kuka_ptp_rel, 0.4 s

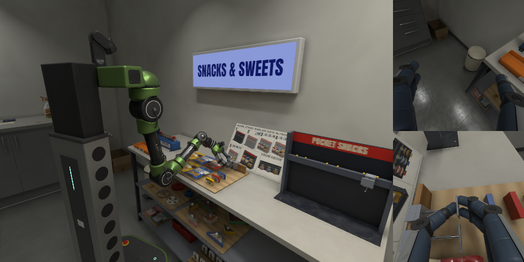R joints 15 4 116 -41 -74 162, 460 -501 76, -25 -71 -66, -94 34 -2, 0, tips 0 -8 144, 12 5 146, -12 6 145. L joints 75 -9 142 71 -108 64, 340 499 160, 71 41 -57, 50 -87 0, 126, tips 0 75 145, 12 -74 147, -12 -74 147. Torso joints 517. Base. Camera -598 -844 591, 85 45 -26, 47 -88 -1

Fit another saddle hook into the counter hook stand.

R: PTP_REL {A1 0.02, A2 3.15, A3 4.05, A4 1.07, A5 -5.47, A6 -4.83}
